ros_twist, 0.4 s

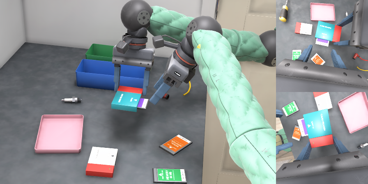R 775 75 933, -2 26 -97, 100 9 0, 70. L 688 127 969, 50 4 -87, 8 -100 0, 63. Camera 491 1126 1570, 21 -83 -51, -96 -27 4

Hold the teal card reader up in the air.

right_twist: {linear: {x: 0.001, y: 0.004, z: -0.001}, angular: {x: 0.00, y: 0.00, z: 0.00}}
right_gripper: {position: 0.060}
left_twist: {linear: {x: -0.001, y: 0.001, z: 0.001}, angular: {x: 0.00, y: 0.00, z: 0.00}}
left_gripper: {position: 0.063}
